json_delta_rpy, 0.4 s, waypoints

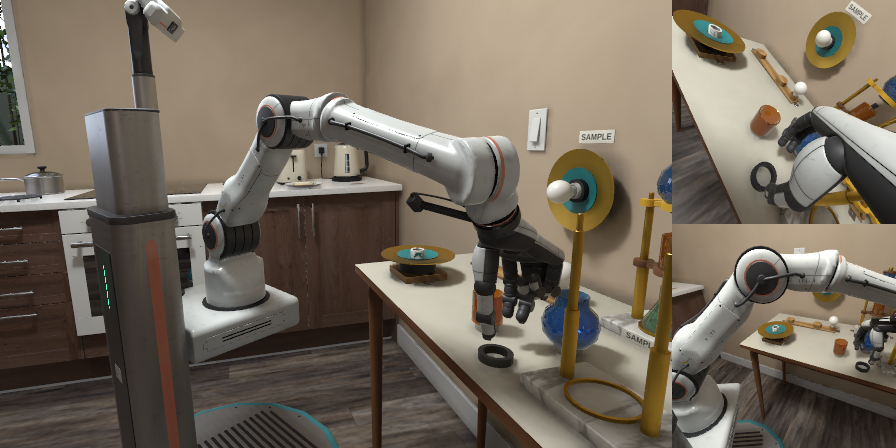R 213 -634 72, 1 0 -100, 100 0 1, 72, tips 21 20 177, 34 113 178, 9 113 178, -14 57 94, -30 56 85. Base. Camera -427 -929 366, 66 73 -19, 74 -68 -3

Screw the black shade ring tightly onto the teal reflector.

{"arm": {"position": {"x": -12.3, "y": 4.2, "z": -42.5}, "rotation": {"roll": 0.1, "pitch": 0.0, "yaw": 2.0}, "thumb": {"thumb_x": 0.0, "thumb_y": 1.5, "thumb_z": 0.0}, "index": {"index_x": 0.0, "index_y": -1.5, "index_z": 0.0}, "middle": {"middle_x": 0.0, "middle_y": -0.6, "middle_z": 0.1}, "ring": {"ring_x": -0.1, "ring_y": 0.1, "ring_z": 0.1}, "little": {"little_x": 0.7, "little_y": 0.1, "little_z": 0.0}}, "base": {"forward": 0.1, "left": 0.0, "turn_left": 0.0}}
